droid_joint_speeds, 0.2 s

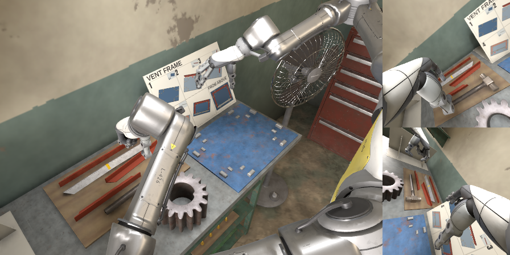R joints 85 77 -86 131 59 -39 49, 602 -157 281, 12 9 -99, 74 65 15, 104, tips 9 -10 133, 25 112 135, 6 113 135, -11 113 131. L joints 50 54 -40 126 48 -91 59, 628 201 246, 0 0 -100, -99 14 0, 26, tips 15 -22 122, 17 -80 124, 7 -47 80, -11 -43 71. Torso joints 781. Base. Camera 177 543 834, 44 -58 -68, -79 -61 0

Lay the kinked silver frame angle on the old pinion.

[-0.02, -0.07, 0.00, 0.00, 0.34, -0.40, 0.00, 0.00, 0.000, 0.000, 0.000, 0.000, 0.000, 0.000, 0.000, 0.000, 0.000, 0.000, 0.000, 0.000, 0.01, 0.00, 0.00, 0.00, 0.01, 0.00, 0.00, 0.75, 0.000, 0.000, 0.000, 0.000, 0.000, 0.000, 0.000, 0.000, 0.000, 0.000, 0.000, 0.000, -0.004, 0.000, 0.000, 0.00]
